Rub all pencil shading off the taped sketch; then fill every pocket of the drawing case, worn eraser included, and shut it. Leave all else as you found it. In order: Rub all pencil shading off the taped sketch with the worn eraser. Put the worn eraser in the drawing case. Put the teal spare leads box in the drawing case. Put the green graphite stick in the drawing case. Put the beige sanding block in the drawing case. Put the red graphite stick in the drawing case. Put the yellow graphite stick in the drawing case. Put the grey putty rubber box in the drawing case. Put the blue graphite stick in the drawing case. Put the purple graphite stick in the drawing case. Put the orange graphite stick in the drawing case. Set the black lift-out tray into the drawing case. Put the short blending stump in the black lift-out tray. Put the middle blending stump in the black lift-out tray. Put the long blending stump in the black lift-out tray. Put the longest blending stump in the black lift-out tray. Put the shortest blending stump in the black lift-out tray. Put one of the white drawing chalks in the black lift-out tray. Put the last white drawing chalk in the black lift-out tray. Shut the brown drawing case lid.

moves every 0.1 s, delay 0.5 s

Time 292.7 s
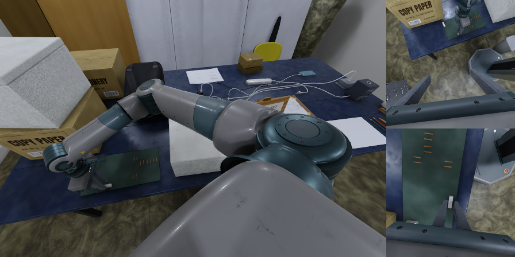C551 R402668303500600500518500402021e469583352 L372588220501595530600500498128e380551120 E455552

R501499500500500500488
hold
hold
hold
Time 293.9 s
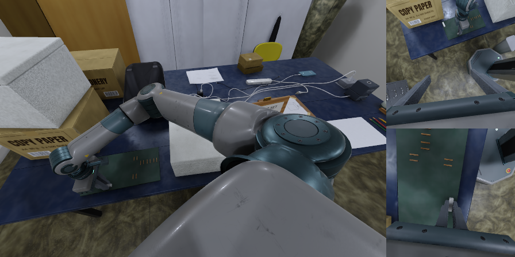C551 R402673303500600500518500402012e470585351 L372588220501595530600500498128e380551120 E455552

R509463506501505501500
R518452513500509500500
R530444524500512500500
R540442532499513499500
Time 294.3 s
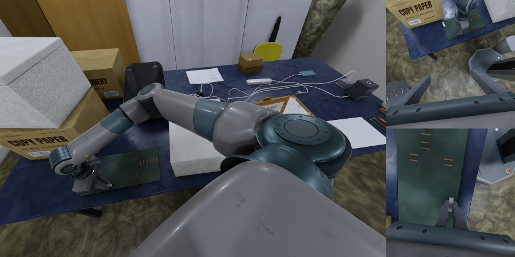C551 R402673303500600500518500402013e469585351 L372588220501595530600500498128e380551120 E455552

R548444537500514499500
R553447538500515499500
R557451538500515499500e554469537
R560455539500515499500e560470535
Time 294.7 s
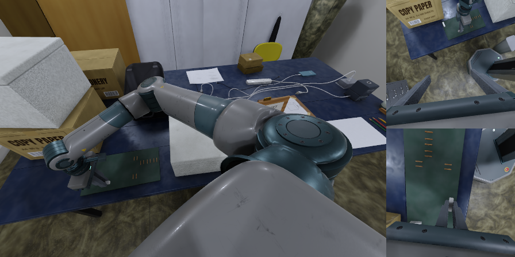C551 R404662305499600501513501401013e472579355 L372588220501595530600500498128e380551120 E455552

R562458539500515499500e563471531
R565462538500515499500
R567465537499515499500
R570468536499516499500
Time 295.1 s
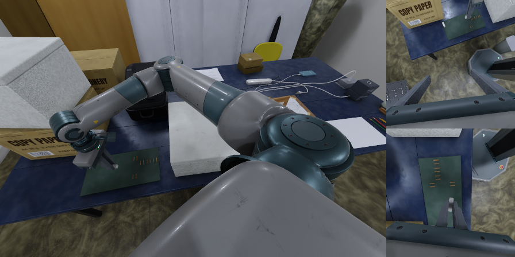C551 R419642316499600501496501400013e486568369 L372588220501595530600500498128e380551120 E455552

R572472536500516499500
R574475534500516499500
R575478533500516499500e587486500
R576481531500516499500
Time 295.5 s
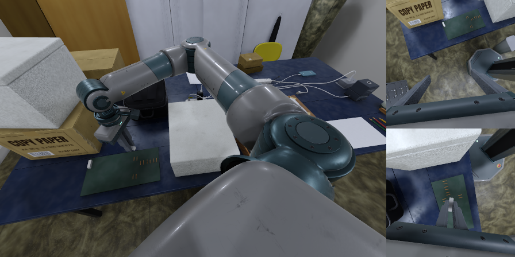C551 R440627330499600501478501402013e509558381 L372588219501595530600500498128e380551119 E455552

R578484529500516499500
R579488528500517499500
R580491526499517499500
R581494524500516499500
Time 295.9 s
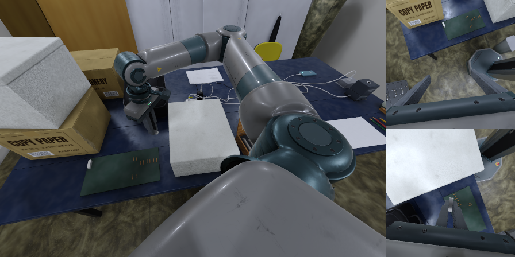C551 R465617342499600501460500409013e538552386 L372588219501595530600500498128e380552119 E455552

R581497521500516499500
R581500519500516499500
R581504517500515499500
R582506515500515499500e573505434
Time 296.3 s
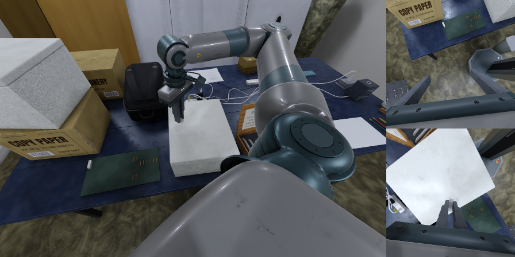C551 R491611353499600501442500418013e572550381 L371589219501595530600500498128e380552119 E455552

R582510512500515499500e567507429
R581512509500515500500e559507426
R580516506501515500500e550505424 Le499499501
R580518504501514499500e542504424
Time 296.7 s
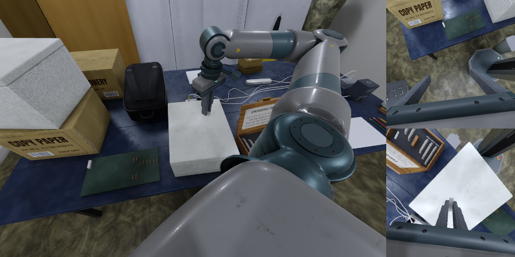C551 R520610361499600500427499432013e605551365 L371589220501595530600500498128e379552119 E455552

R580522502501514499500e534502427
R579525500500513499500e527503430
R578528497500513499500e522502433
R576530494500512499500e516504439
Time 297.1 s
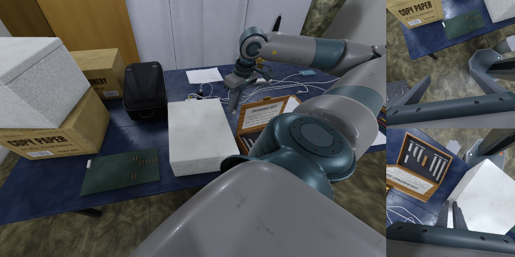C551 R549612366499600500416499446013e629552339 L371587220501595530600500498128e379551120 E455552

R575534491501509499500e512504442
R573537489e508507448
R570541486e505508454
R567543484e503510459
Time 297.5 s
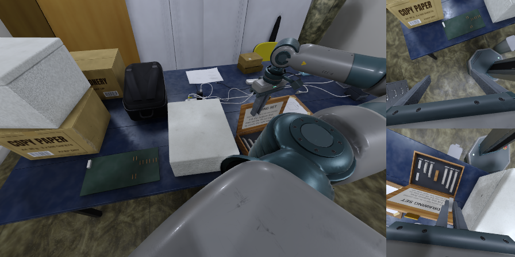C551 R577620367499600500408499462013e643553313 L371588220501595530600500498128e378551120 E455552

R560546482e501513466
R552546483
R537541487e500504486
R523534491e500497499
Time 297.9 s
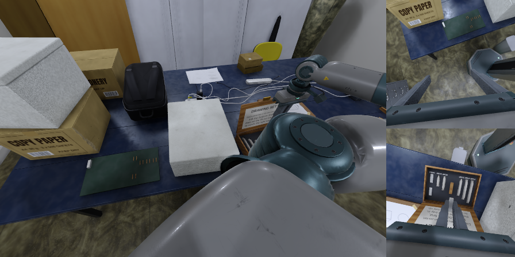C551 R604632364499600500404499473013e647555292 L371588220501595530600500498128e378551120 E455552

R510520495e500494504
R504508498500501500500e500496504
R500501500
hold
